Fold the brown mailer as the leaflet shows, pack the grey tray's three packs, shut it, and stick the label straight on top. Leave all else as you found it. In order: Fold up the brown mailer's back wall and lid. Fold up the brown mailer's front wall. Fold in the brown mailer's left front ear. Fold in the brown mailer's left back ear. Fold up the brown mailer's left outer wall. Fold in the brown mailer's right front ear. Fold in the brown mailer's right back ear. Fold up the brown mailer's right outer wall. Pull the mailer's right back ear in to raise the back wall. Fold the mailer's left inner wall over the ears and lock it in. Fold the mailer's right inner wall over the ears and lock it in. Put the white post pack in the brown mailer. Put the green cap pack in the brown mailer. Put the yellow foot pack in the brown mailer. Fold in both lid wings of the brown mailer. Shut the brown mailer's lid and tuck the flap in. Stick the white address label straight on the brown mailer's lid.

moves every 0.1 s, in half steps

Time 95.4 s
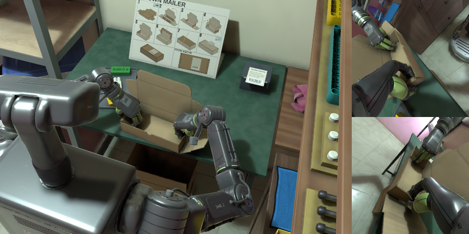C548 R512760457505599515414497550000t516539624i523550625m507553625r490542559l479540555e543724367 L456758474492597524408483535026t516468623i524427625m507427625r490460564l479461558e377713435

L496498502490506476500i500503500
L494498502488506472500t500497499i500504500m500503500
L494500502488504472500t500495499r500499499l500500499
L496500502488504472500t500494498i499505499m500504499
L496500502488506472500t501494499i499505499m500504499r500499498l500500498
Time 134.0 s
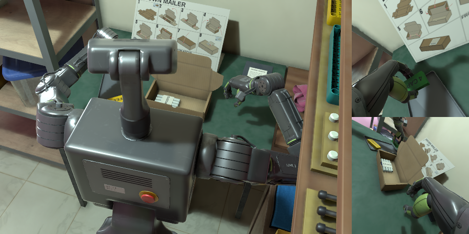C548 R557732479490598515449482584028t515525624i523568625m507568626r490540566l478539559e599713385 L442745545500600500499500400036t515481624i523430625m506430625r490459557l478458551e400707459

L513472402500516500500r500499499
L515470394500516500500
L525472398498516500500
L543478404498516498500e474502482
L563484417498514498500e500506496
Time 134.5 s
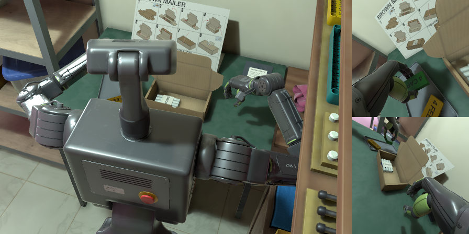C548 R557731479490598515449482584028t515525624i523568625m507568626r490540566l478539559e599713385 L450738519500600500485500401036t515481624i523430625m506430625r490458556l478458550e387710450

L581492429498512500500e528512510
L594496441498510500500
L598496449500508500500
L600496457500508500500
L602494463500506500500
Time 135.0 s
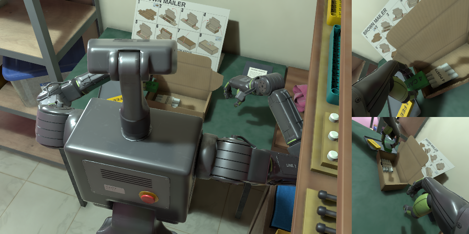C548 R557732479490598515449482584028t515525624i523568625m507568626r490540566l478539559e599713385 L477738505500600500476500403036t515481624i523430625m506430625r490458556l478458550e400714454

L602494467500504500500
L602496469500504500500
L602496471500504500500e588498517
L602496471500504500500e588492513
L596506473500504498500
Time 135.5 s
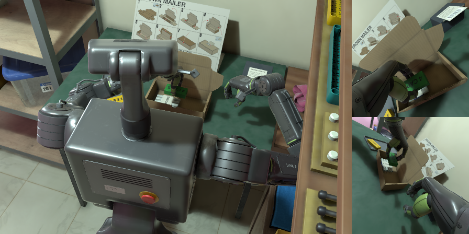C548 R557732479490598515449482584028t515525624i523568625m507568626r490540566l478539559e599714385 L506737497500600499473499404036t515481624i523430625m506430625r490458556l478458550e425715459

L590524477500504498500
L566554485
L532582498
L508582504
L498558502
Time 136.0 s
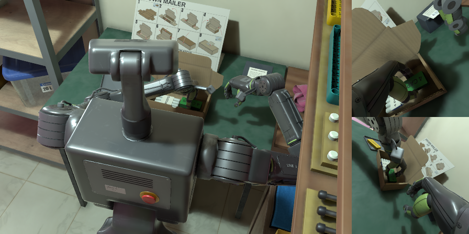C548 R557732479490598515449482584028t515525624i523568625m507568626r490540566l478539559e599713386 L518755495500600499472499404036t515481624i523430625m506430625r490458556l478458550e437720455

L496530500
hold
hold
L498498498
hold
hold
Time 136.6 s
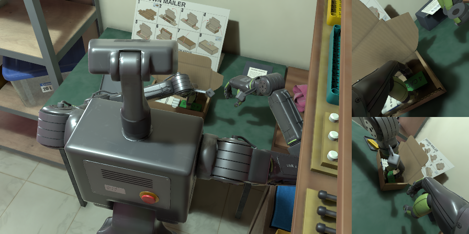C548 R557732479490598515449482584028t515525624i523568625m507568626r490540566l478539559e599713385 L518758496500600499472499404036t515481624i523430625m506430625r490458556l478458550e437722454

hold
L496496500
L494496500
hold
L498498498
hold
Lt501489498i500505499m499505499r500499500
Lt500496500i500502500m500502500
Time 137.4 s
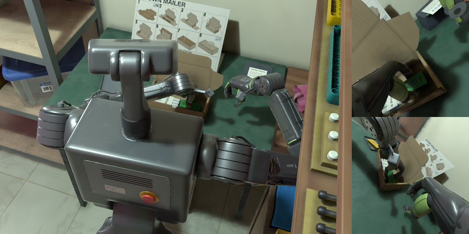C548 R557731479490598515449482584028t515525624i523568625m507568626r490540566l478539559e599713386 L518758496500600499472499404036t515481624i523430625m506430625r490458556l478458550e437722454

Lt500501500i500499500m500499500r500501500
Lt500503500i500497500m500497500r500501500
Lt500505500i500495500m500495500
Lt500512500i500486500m500486500r500501504l500502503
Lt500509500m500488500l500501503
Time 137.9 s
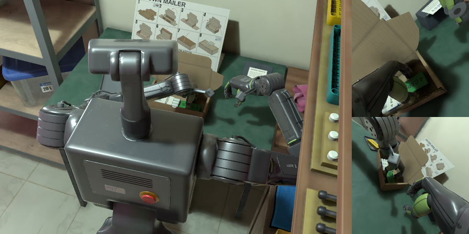C548 R557731479490598515449482584028t515525624i523568625m507568626r490540566l478539559e599713386 L518758496500600499472499404049t515487624i524423625m506423626r490459557l478459551e437722454

Lt500505500r500501507l501502506
Ll500501503
Lr500500504
Ll500500502
Lr500500502
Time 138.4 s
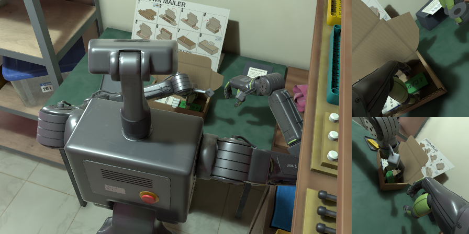C548 R557732479490598515449482584028t515525624i523568625m507568626r490540566l478539559e599713386 L518758496500600499472499404062t515492624i524415625m506415625r490459564l478461557e437722454

L496490498e498492506
L496452492l500500502e500480516
L490414488e500470522
L470410490500498500500
L448426496500496500500l501500501
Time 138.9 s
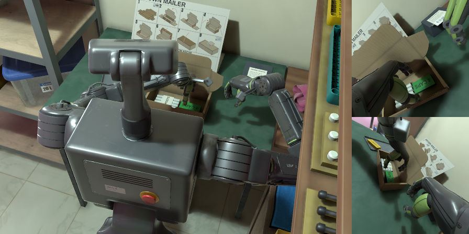C548 R557731479490598515449482584028t515525624i523568625m507568626r490540566l478539559e599713386 L513741494500600499472499404063t515492624i524415625m506414625r490460566l478461559e435717458

L422458511500494500500
L404482525500494500500
L394496529500492500500
L396500529498492500500
L398500531498492502500e418492491
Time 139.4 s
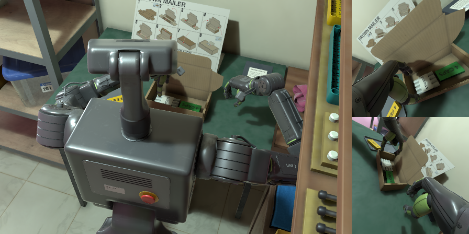C548 R557731479490598515449482584028t515525624i523568625m507568626r490540566l478539559e599713386 L487738501500600499479499402063t515492624i524415625m506414625r490460566l479461560e415716457

L398500529500490502500e420488487
L396504523500482500500e424494479
L396512515500472500500e432500473
L398522501500458500500e444506468
L400528491500448500500
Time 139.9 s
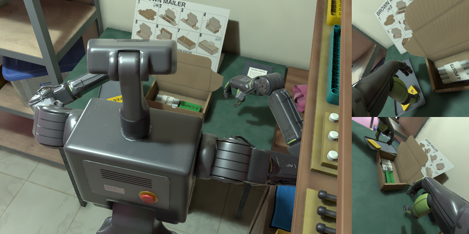C548 R557731479490598515449482584028t515525624i523568625m507568626r490540566l478539559e599713385 L459742505501600499507499400063t515492624i524415625m506414625r490460566l479461560e394715451

L400534485500440502500
L410534483500442502500
L446520488500464500500
hold
L498498498
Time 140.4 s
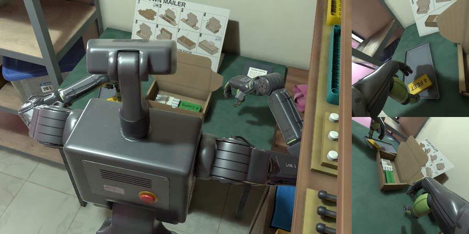C548 R557731479490598515449482584028t515525624i523568625m507568626r490540566l478539559e599713385 L443747502501600500539499408063t515492624i524415625m506414625r490460566l479461560e387718444

L500498498500500502500
L500498498
L502502500t500495500i500505500m500505500
L508526508
L514552516i500505500m500505500
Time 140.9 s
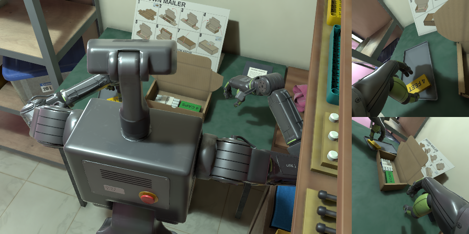C548 R557731479490598515449482584028t515525624i523568625m507568626r490540566l478539559e599713386 L444752504500600499539499408054t515488625i524419625m506419625r490460566l479461560e388719444

L510548512t500496500i500505500m500505500
L504532502t500496500i500505500m500505500
Lt500496500i500505500m500505500
L498502496t500496500i500505500m500505500
Lt500496500i500505500m500505500
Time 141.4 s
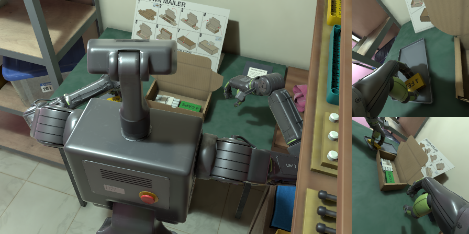C548 R557731479490598515449482584028t515525624i523568625m507568626r490540566l478539559e599713385 L445758505500600499539499408042t515483625i524426625m506426625r490460566l479461560e390722442

Lt500496500i500505500m500505500
Lt500495500i500505500m500505500
Lt500499500i500501500m500501500
Lt501493499i500502500m500502499l500500499
Lt501487498i499504499m500504498r500500497l500500497
Lt501484497i499506499m500507498
Lt501486497i499507498m500507498r500500497
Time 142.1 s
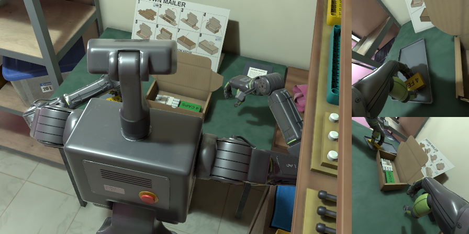C548 R557731479490598515449482584028t515525624i523568625m507568626r490540566l478539559e599713385 L445758505500600499539500408036t515480625i523429626m506429625r490460563l479461557e390722442

Lt501485497i499509498m500509498r500500497l501500498
Ll501499498
L498488500r500500497l501499498
L498472500r500500497l500500498
L500444498e498478520
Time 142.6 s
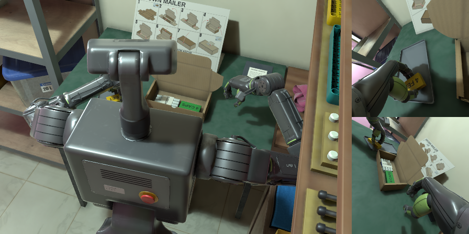C548 R557731479490598515449482584028t515525624i523568625m507568626r490540566l478539559e599713385 L445754505500600499539499408036t515480624i523430625m507430626r491460559l479460554e390721443

L500428498r499499497l500500498
L498448498
hold
Lr500499499l500499499
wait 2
Lr500499499l500499499
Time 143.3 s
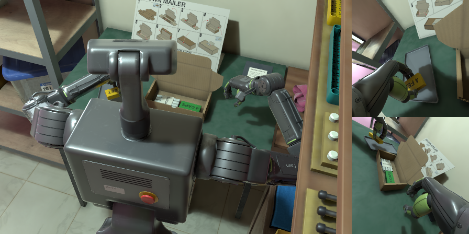C548 R557731479490598515449482584028t515525624i523568625m507568626r490540566l478539559e599714386 L445746505500600499539499408036t515480624i523430625m507430626r490458557l478459552e390718446

L502498498
hold
hold
hold
L540486502500528500500
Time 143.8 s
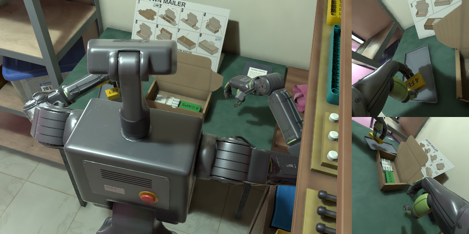C548 R557731479490598515449482584028t515525624i523568625m507568626r490540566l478539559e599714386 L446745505500600499537499407036t515480624i523430625m507430626r490458556l478458551e390718447

L580472505500556500500
L596468505500564500500
L600470501500562498500
L604476493500552498500
L604482483500538498500e560494530
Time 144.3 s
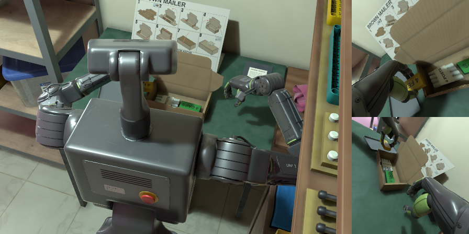C548 R557731479490598515449482584028t515525624i523568625m507568626r490540566l478539559e599714386 L474738505500600499483499401036t515480624i523430625m507430626r490458556l478458551e401715454

L606494477502528498500e570498525
L600510479502520500500e572506515
L570548489500510500500e550518498
L536578500500504498500
L510570502
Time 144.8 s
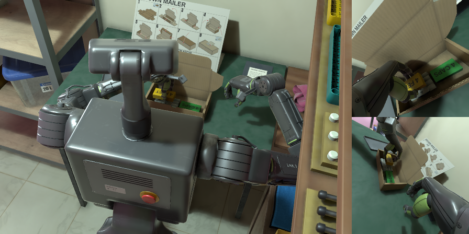C548 R557732479490598515449482584028t515525624i523568625m507568626r490540566l478539559e599713385 L494750503499600499470499405036t515480624i523430625m507430626r490458556l478458551e415718456

L498542500
L496516500
L498504498
hold
hold
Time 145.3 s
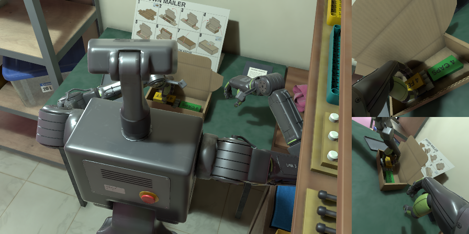C548 R557732479490598515449482584028t515525624i523568625m507568626r490540566l478539559e599713385 L494754503500600499471499404036t515480624i523430625m507430626r490458556l478458551e415721454

hold
hold
L496498500
hold
L496496498
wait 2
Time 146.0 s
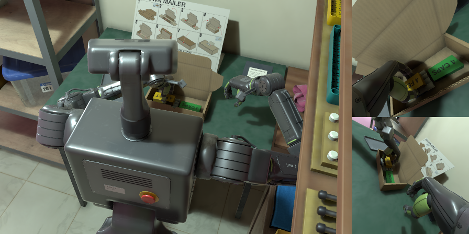C548 R557732479490598515449482584028t515525624i523568625m507568626r490540566l478539559e599713385 L494754503500600499471499404036t515480624i523430625m507430626r490458556l478458551e415721454

hold
Rt500497500i500503500m500503500 Lt500492499i500504500m500504499
Lt499500500i500501500m500501500
Rt500498500 Lt500502500i500498500m500498500
Lt500504500i500496500m500496500
Lt500504500i500494500m500492500r500501502l500501501
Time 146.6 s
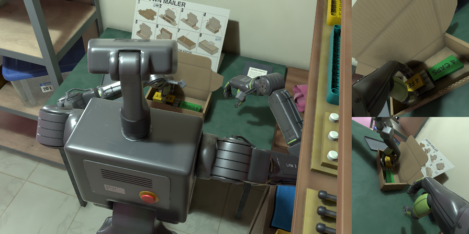C548 R557731479490598515449482584034t515522624i523571625m507571626r490540566l478539559e599713385 L494754503500600499471499404041t515483625i524427626m507427626r490458556l478458551e415721454

Lt500503500m500494500r500502506l501502505
Lt501500500m500497500r500501505l500501503
Lt500499500r500501503l501501505
Lr500500502l500501504
Lt500499500r500500502
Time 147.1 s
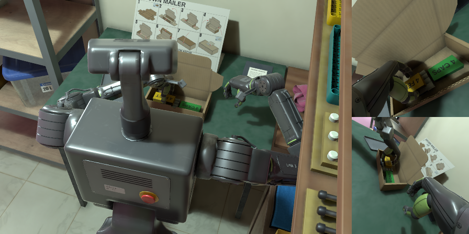C548 R557731479490598515449482584034t515522624i523571625m507571626r490540566l478539559e599713385 L494754503500600499471499404047t515485625i524423626m507422626r490460561l479460557e415721454

R492490502498510506500 L496476492r500500502l500501502
R484478508494530514500 L492436480r500500502
R476470512492542520500 L478412478500500496500r500500502l501500501
R474470512492546522500 L458412486498500488500r500500502
R474470512490546522500 L440422502494500478500r500500502
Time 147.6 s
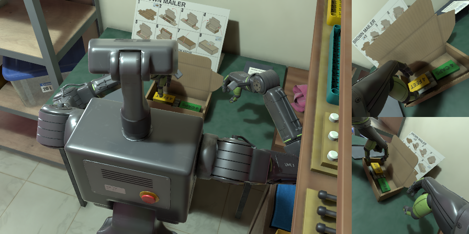C548 R553727481480597513476482595034t515522624i523571625m507571626r490540566l478539559e597715389 L489738499505600499471501404047t515484625i524423626m507422626r490460565l479461559e411717456

R474468514490546522500 L428432523492500468500e418480487
R474470514490546522500 L422438535492500464500
R476470514490546524500 L420438539492500464500
R480472528492542522500 L438446547492500468500
R488476550492538518500 L467458564494500474500
